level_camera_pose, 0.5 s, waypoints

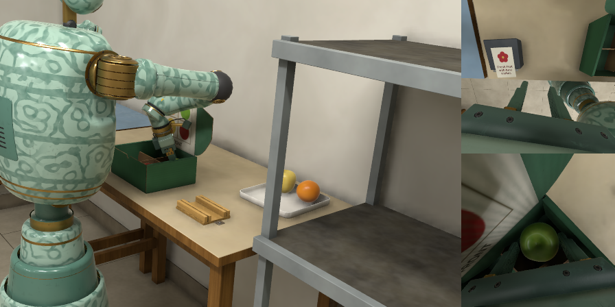R -143 614 1769, 33 93 12, 17 7 -98, 78. L -483 425 1974, 1 100 1, 48 0 -88, 41. Base. Camera 1472, 2 30 95, 100 -8 0
R464654692533593512517507402078 L379606743501600501548500412041 B500500500

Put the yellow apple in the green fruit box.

R467632685527595513516509402078
